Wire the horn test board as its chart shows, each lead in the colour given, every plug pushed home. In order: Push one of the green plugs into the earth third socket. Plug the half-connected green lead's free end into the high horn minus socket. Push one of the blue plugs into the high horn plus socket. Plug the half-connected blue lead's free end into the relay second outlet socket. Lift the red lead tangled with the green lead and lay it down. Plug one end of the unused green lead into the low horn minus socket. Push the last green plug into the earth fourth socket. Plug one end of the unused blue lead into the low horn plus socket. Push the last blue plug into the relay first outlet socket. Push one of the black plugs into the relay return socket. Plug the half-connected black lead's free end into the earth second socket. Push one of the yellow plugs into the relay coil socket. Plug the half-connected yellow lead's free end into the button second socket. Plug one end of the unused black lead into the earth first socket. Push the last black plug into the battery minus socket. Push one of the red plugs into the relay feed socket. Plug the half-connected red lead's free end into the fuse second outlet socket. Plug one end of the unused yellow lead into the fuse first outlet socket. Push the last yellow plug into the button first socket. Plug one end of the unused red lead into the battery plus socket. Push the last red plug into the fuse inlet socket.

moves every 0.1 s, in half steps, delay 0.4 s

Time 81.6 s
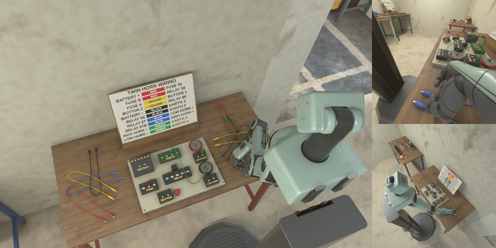C556 R597888434523587457405511472010t522536629i523578631m508553589r486548579e594803395

R504496498522510509500t500500501i500501500m500500501r500500501
R504496498525512509500
R505496497522512509500t500499500i500501501
R505496497519510506500
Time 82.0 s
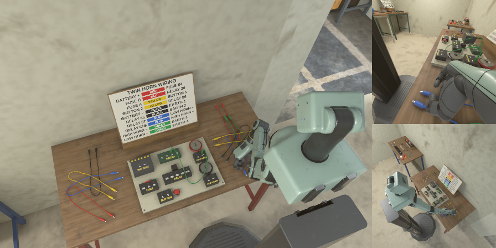C556 R597888434518591463403509476009t522536628i524576630m508552589r486548580e595806389

R502498499513506504500
R499500498508504503500
R500500500
hold
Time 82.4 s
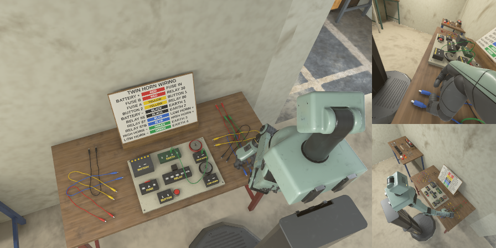C556 R598887435509597478401506486009t522536629i524577630m508552590r486548580e594810378

hold
R502508495
R501516488500502500500
R502522486
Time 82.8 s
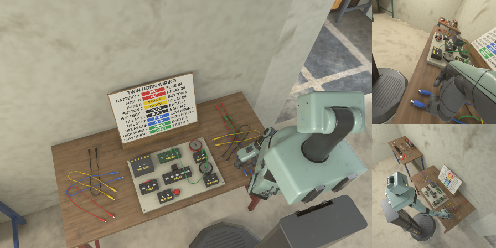C556 R598887435507598483401505489009t522536628i524577631m508552590r486548580e593810375

R502524486
R502522490
R500516496
hold
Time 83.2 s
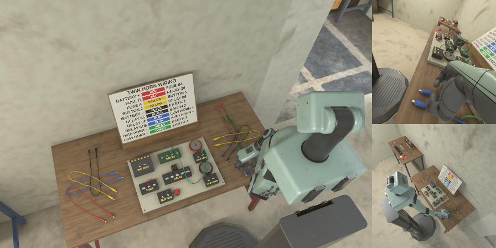C556 R598890433507598483401505489009t522536628i524577631m508552590r486548580e593811374

hold
hold
R500500500
Rt500501500i500498500
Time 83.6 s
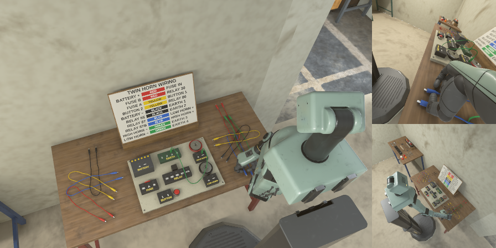C556 R598894431507598483401505490009t522536628i524577631m508552590r486548580e593811374

Rt500505500i500495500
hold
Ri500495500
Ri501495500
Rt500501500i501495500
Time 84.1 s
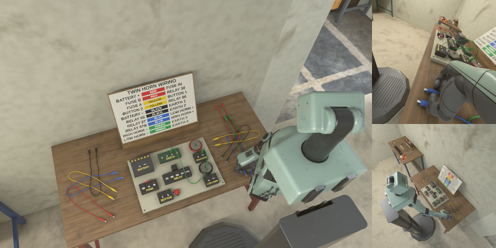C556 R598894431507598483401505489007t522538628i524575631m508552590r486548580e593811374

Rt500503500i501495500
Rt500504500i500495500
Rt500499500i500499500
Rt500501499i500497498m500500499r500500499
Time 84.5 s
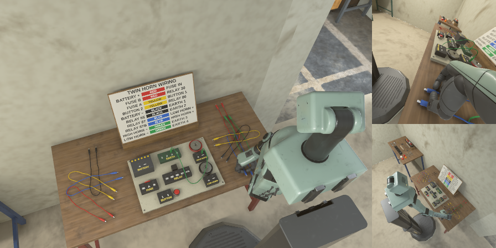C556 R598894431507598483401505489000t522541628i525568631m508552590r486548580e593811374

Rt501504497i501496496m500500496r500500496
Rt501506497i501495497
Rm500500496r500500496
R500498500t501507497i501494497m500500496r500500497
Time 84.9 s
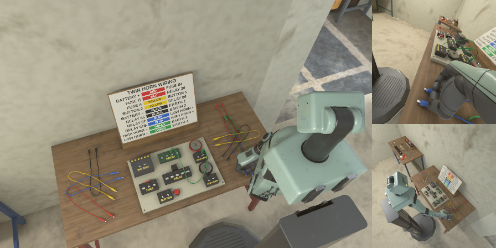C556 R598894431507598483401505489000t522542629i525566631m508552589r486548580e593811374

R500494500m500500496r500500497
R500488500i501494497m500500496r500501497
R500484500m500500496r500501497
R500480500
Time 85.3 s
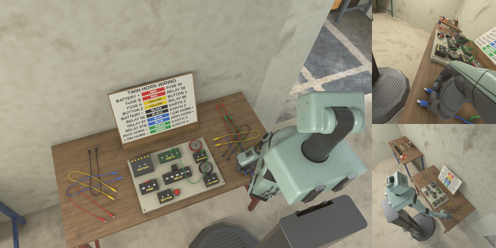C556 R598894432507598483401505489000t522542629i525566631m508553584r486548575e593811374

R500476500m500500497r500501497
R499472498
R499470498m500501498r500501497
R500476500
